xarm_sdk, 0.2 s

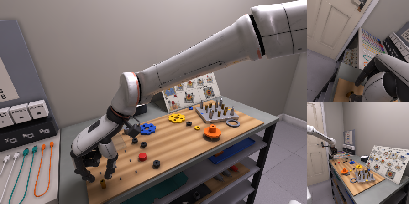R 579 337 865, 2 3 -100, 50 87 3, 11, tips 22 43 176, 22 91 178, 9 61 106, -14 57 94, -30 55 84. Base. Camera 187 414 1257, 71 -56 -42, -65 -76 -8
arm.set_servo_cartesian([578.6, 336.6, 864.8, 178.1, 0.1, 150.2])
arm.set_gripper_position(72)
arm.move_thumb(21.6, 43.2, 176.4)
arm.move_index(22.1, 90.6, 178.2)
arm.move_middle(9.2, 61.4, 105.6)
arm.move_ring(-14.2, 57.5, 93.5)
arm.move_little(-30.2, 55.4, 84.4)
base.move(0.0, 0.0, 0.0)

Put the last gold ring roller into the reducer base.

arm.set_servo_cartesian([579.1, 336.8, 862.9, 178.0, 0.0, 150.2])
arm.move_thumb(21.9, 43.6, 176.4)
arm.move_index(21.4, 90.8, 177.4)
arm.move_middle(9.1, 61.4, 105.6)
arm.move_ring(-14.3, 57.6, 93.5)
arm.move_little(-29.7, 55.4, 84.3)
base.move(-0.1, 0.0, 0.0)
